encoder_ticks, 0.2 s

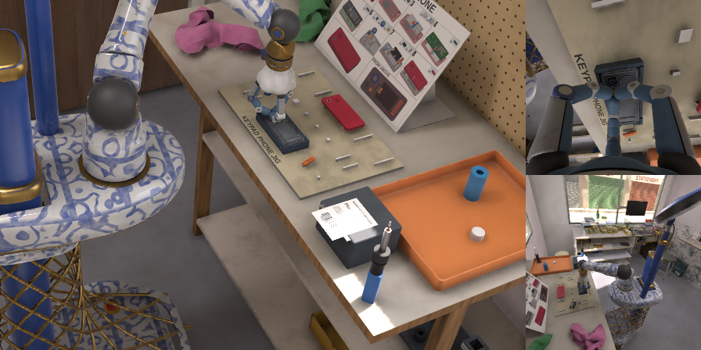R joints 114 -53 91 117 56 73 -13, 445 25 43, 0 0 -100, 84 -54 0, 4, tips 0 -11 133, 9 5 133, -8 5 133. Torso joints 547. Base. Camera -265 -1440 1351, 32 66 -68, 93 -35 10
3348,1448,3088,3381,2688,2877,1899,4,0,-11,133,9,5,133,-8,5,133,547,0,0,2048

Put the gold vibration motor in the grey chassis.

3350,1445,3094,3384,2694,2871,1897,0,0,-8,131,5,2,130,-5,3,130,547,0,0,2048
